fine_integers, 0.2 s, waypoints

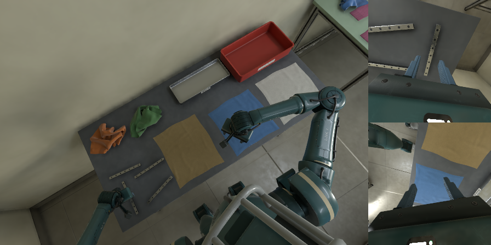R 345 -178 201, 0 0 -100, 87 49 0, 68. L 379 381 72, 0 0 -100, 2 100 0, 45. Base. Camera 220 53 1133, 30 -8 -95, -51 -85 -9
34464,-17802,20122,-15805,-27117,-59,6800,37882,38139,7212,-248,-31369,31,4523,0,0,0

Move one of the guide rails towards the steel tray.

34363,-20219,18422,-17772,-25874,-62,6400,38237,38548,6412,-6,-31415,-7,4021,-65,10,-2
